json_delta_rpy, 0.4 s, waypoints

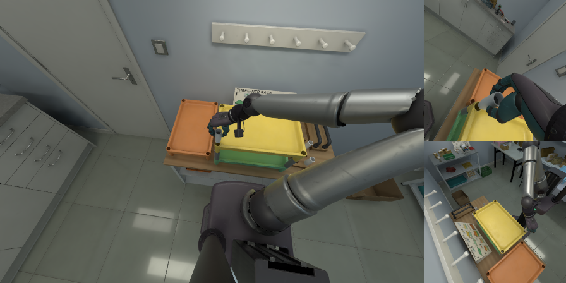R 363 184 390, 0 0 -100, 12 99 0, 25, tips 16 25 124, 24 65 125, 6 66 125, -10 43 56, -21 40 52. Base. Camera 6 163 958, 48 7 -87, 14 -99 0

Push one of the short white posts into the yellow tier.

{"arm": {"position": {"x": -0.2, "y": -1.5, "z": -20.7}, "grip": 0.11, "thumb": {"thumb_x": 1.3, "thumb_y": 17.1, "thumb_z": -4.2}, "index": {"index_x": -1.3, "index_y": -9.3, "index_z": -2.7}, "middle": {"middle_x": -0.4, "middle_y": -7.1, "middle_z": -2.6}, "ring": {"ring_x": -0.2, "ring_y": -0.7, "ring_z": -0.1}, "little": {"little_x": 0.5, "little_y": 0.1, "little_z": 0.3}}}
